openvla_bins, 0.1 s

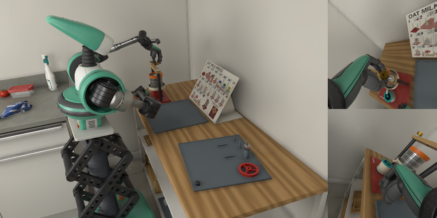R -156 -49 1882, 2 69 72, 8 -72 69, 0, tips 21 44 80, 17 48 125, 6 44 74, -10 40 66, -23 39 60. L -45 -313 1806, 9 89 46, -55 43 -72, 23, tips 14 -28 124, 24 -66 125, 6 -66 125, -10 -43 56, -22 -41 51. Base. Camera 816, -8 -89 -44

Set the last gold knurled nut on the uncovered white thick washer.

128 128 128 128 128 128 0 128 128 128 128 128 128 128 128 128 128 128 128 128 128 128 128 130 128 128 128 128 22 129 128 129 128 128 128 128 128 128 128 128 128 128 128 128 128 128 128
